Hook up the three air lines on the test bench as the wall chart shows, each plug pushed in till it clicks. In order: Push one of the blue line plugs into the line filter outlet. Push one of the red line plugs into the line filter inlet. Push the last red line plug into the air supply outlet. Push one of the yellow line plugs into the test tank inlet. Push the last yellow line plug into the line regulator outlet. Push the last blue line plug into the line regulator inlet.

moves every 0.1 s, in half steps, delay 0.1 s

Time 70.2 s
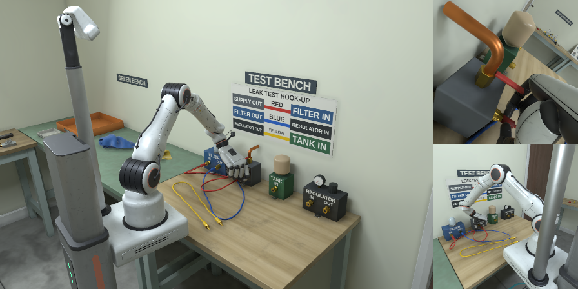C521 R521711650500600501567500426000t523551654i527581655m509564589r486561580l469559572e459585598

R498496496
R500496498
R504496500
hold
Rt505514494i501487493
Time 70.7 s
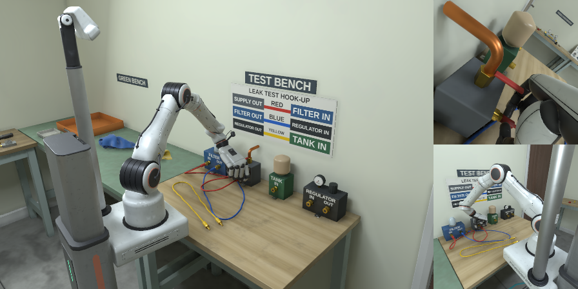C521 R521711650500600500567500426000t524551654i527581655m509564589r486561580l469559572e459585598

hold
R502498500
Rt505511495i502490495
Rt502504499i501497499
Rt500499500i500501500
Rt500499500
Rt500498500i499501500
Rt500498500i499502500
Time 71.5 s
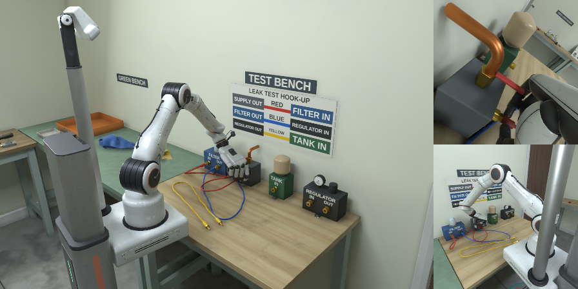C521 R522711651500600501567500426003t523549654i526583656m509564589r486561580l469559572e459585598

Rt500495500i499506500m500499503r500499502l500499502
Rt501494500i499507500m500499508r500498506l500499504
Rm500499508r500498505l500498504
Rm500500509r500498509l501498507
Rm500499508l501498506
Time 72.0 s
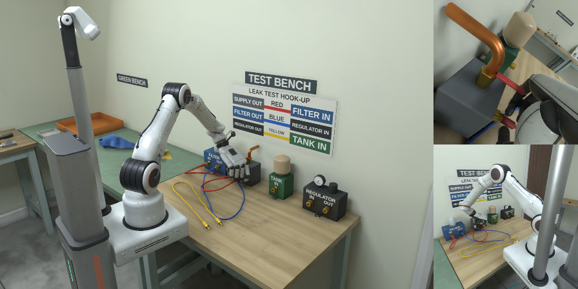C521 R522711651500600500567500426013t524542654i525590656m509563597r486558585l469557577e459585598

Rm500499507r500499506l500501504
Ri500500501m499500503r500500503l500500502
Rm499500502r500500502l501500502
Rm500500501
Rl501499501
Rl500499501
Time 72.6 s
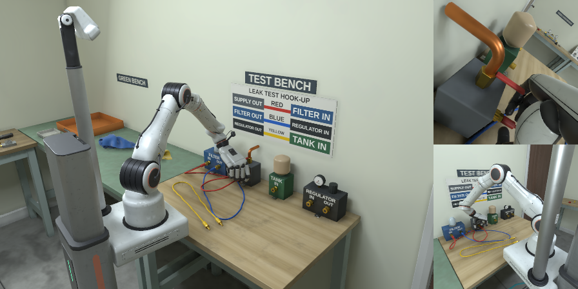C521 R522711651500600500567500426013t524542654i525591657m509562605r486557594l470556584e459585598

R500492498
R498470494
R494446488500502500500
R485438476500512500500
R477446461500524500500
R471466451498532500500
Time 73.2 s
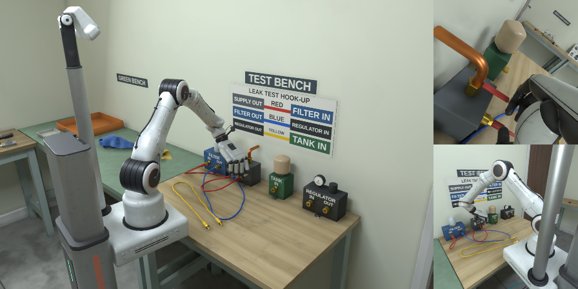C521 R520700647500600501563500422013t524542654i525591657m509562605r486557594l469555584e456578592

R469482447498538500500
R467494445498540502500
R467500443498540502500
R469502443498538502500
R469506441500540502500
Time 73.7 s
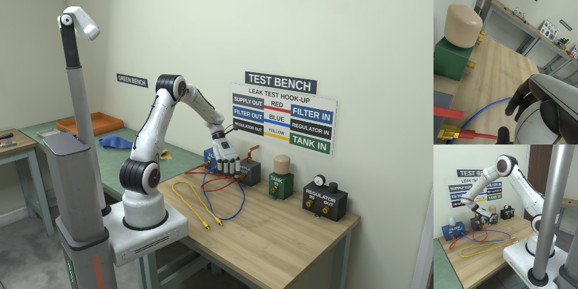C521 R511697633501600500532500405013t524542654i525591657m509562605r486557594l469555584e455575588

R469506441500540502500
R469504443498538502500
R469504443498538502500
R469506443498538502500
R469506445500538502500
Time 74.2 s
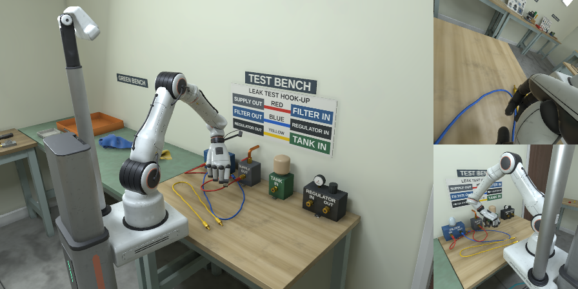C521 R503699619501600500497500400013t524542654i525591657m509562605r486557594l469555584e456571582

R471504445500538502500
R471504443498540502500
R471504443498540502500
R471504445500538502500
R469504445500538502500
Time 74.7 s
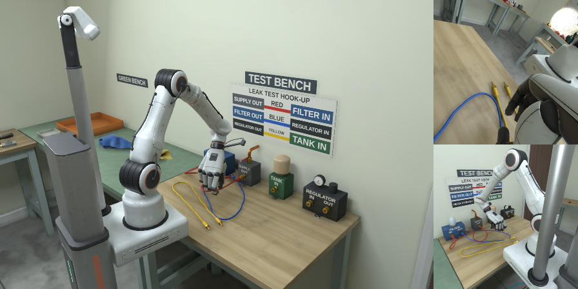C521 R495701604501600500461500408013t524542654i525591657m509562605r486557594l469555584e457567575

R469506443500538502500
R471508445500536502500
R471508445500538502500
R471510445500538502500
R471512445500538502500
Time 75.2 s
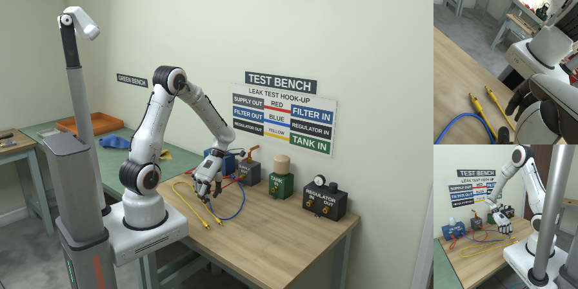C521 R487703591500600500433500426013t524542654i525591657m509562605r486557594l469555584e458564568

R473514447500536500500
R477514453500532500500
R479516459500528502500
R483514468500518502500
R487512474500510502500
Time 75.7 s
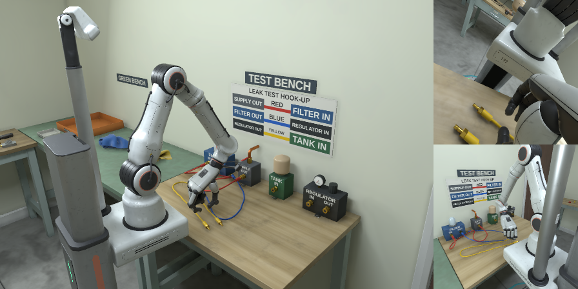C521 R480708577500600500412500453013t524542654i525591657m509562605r486557594l469555584e459561560

R492506486
hold
R500498498498500500500
hold
hold
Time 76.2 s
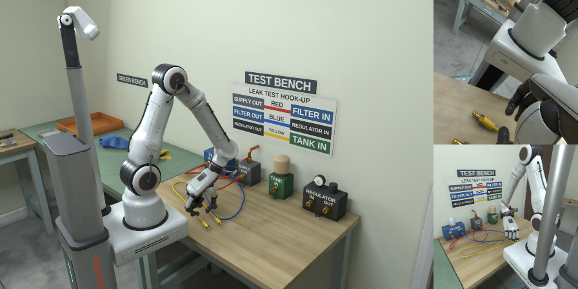C521 R479709575499600500411499455013t524542654i525591657m509562605r486557594l469555584e459561559

R498500500
hold
R502506492
R506518482502502500500
R507530476
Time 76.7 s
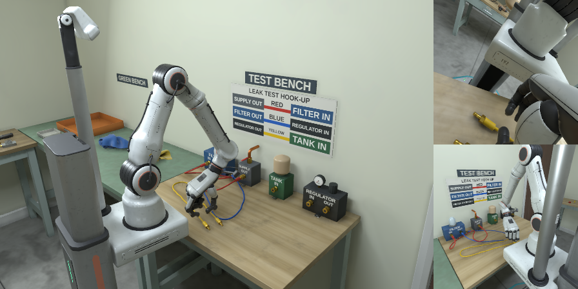C521 R479710574499600499410499455013t524542654i525591657m509562605r486557594l469555584e459562559

R507538476500502498500
R502538482500502498500
R500528492
R498514496500502500500
R494504496500506500500
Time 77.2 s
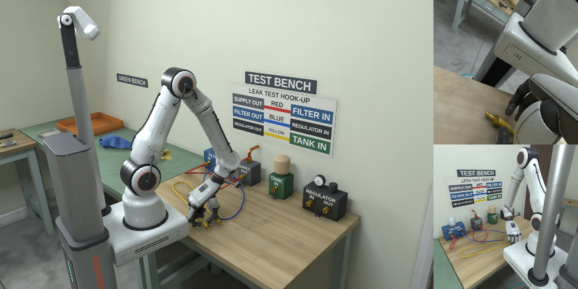C521 R480719570499600500409499458013t524542654i525591657m509562605r486557594l469555584e467566562

R492500496502508500500
R490498496502508498500
R492502496500508500500
R496508496500504500500
R500512498
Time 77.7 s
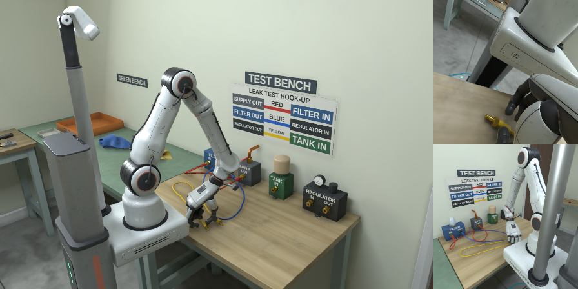C521 R478720569500600500407500464013t524542654i525591657m509562605r486557594l469555584e467565561

R500510500
R500506500
hold
Ri499501501
hold
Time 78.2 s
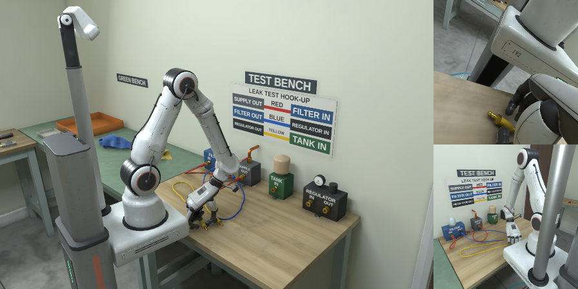C521 R478721569500600500407500464013t524542654i525590655m509562605r486557594l469555584e468566561

Ri499502502
Rt500505500i500497501
hold
Ri500496501
R502504500t500503500i500497501
Ri500497501
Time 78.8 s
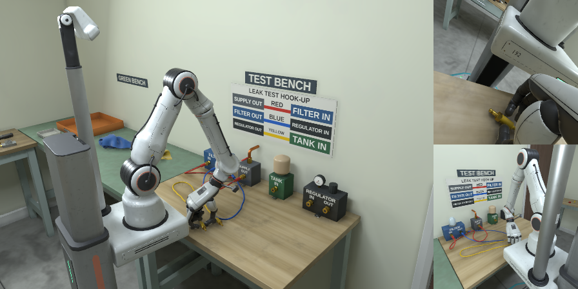C521 R478721569500600500407500464006t524547654i525587655m509562605r486557594l469555584e468566561

Rt500502500i500497501
Rt500503500i500497501
Rt500503500i500497501
Rt500503500i500497501
Rt501501499i500499500
Rt501507496i501494497m500500497r500500497l501501497
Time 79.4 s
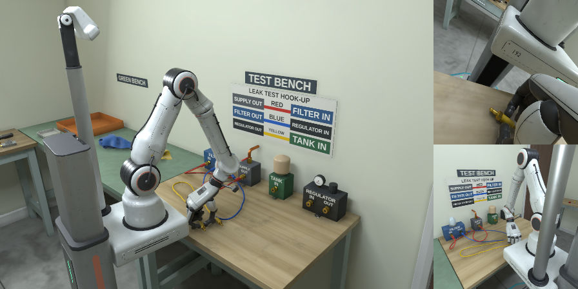C521 R478721569500600500407500464001t524550655i526583656m509562605r486557594l469555584e468566561

Rt502513493i502488494m500499495r500500496l501501496
Rt502514494i503487494r500500496
Ri502487495m500500495r500500496l501501496
Rm500500495r500500496
Rt502514494m500500496r500501496l501501497
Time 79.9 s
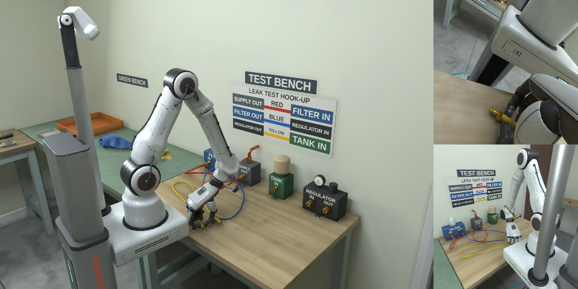C521 R478722569500600500407500464000t525552653i526582654m509561599r486557589l470557580e468566561

Rm500500496r500501496l500501497
R500488500500498500500m500500496r499501496l500501497
R500466500500494500500m500500496r499501496l500501497
R502448500500484500500m500501497l500501497
R504440502500474500500m500502498r500502498l500501498
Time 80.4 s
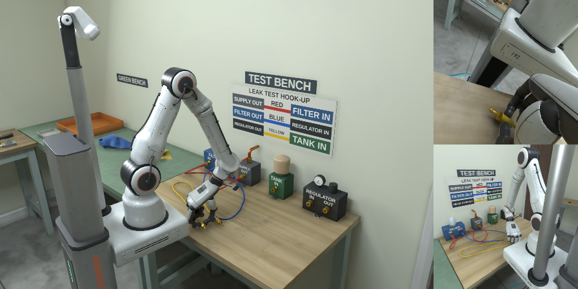C521 R478717569500600500408500460000t524552654i526582655m509561592r486558582l469559574e463563559

R510444506500466500500
R520448510500462500500m500502498r500502498
R532456515498462500500
R542468521498462500500
R547480525498462500500
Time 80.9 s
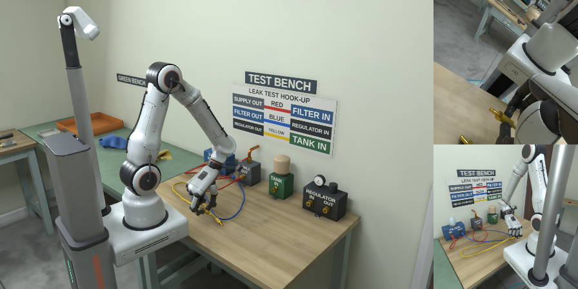C521 R484703572500600501426501433000t524552654i526582655m509564589r486561579l469560572e454559557

R551490527498462500500
R553500527500464500500
R553504525500464500500
R553504525500462498500
R551504527500462498500
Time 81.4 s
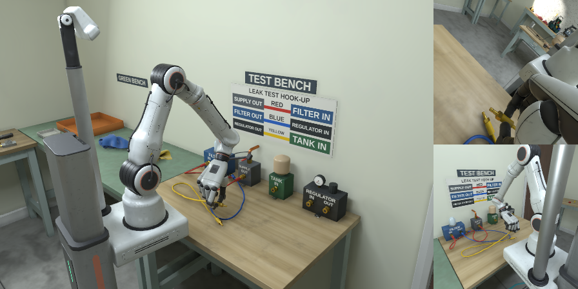C521 R498702579498600501454500411000t524552654i526582655m509564589r486561579l469560572e459563564

R551504525500462498500
R553504525500462498500
R551504525500464498500
R551504525500464498500
R551504525502462498500
